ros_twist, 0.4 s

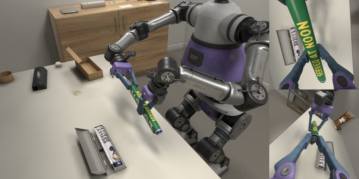R 616 146 195, 0 94 -34, 94 12 33, 16. L 619 254 143, 26 -33 -91, -97 -9 -24, 15. Camera 929 844 669, -35 -76 -54, -90 44 -3

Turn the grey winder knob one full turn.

right_twist: {linear: {x: 0.001, y: 0.001, z: 0.001}, angular: {x: -0.01, y: 1.92, z: -0.68}}
right_gripper: {position: 0.000}
left_twist: {linear: {x: 0.001, y: 0.001, z: 0.001}, angular: {x: 0.00, y: -0.07, z: 0.03}}
left_gripper: {position: 0.000}
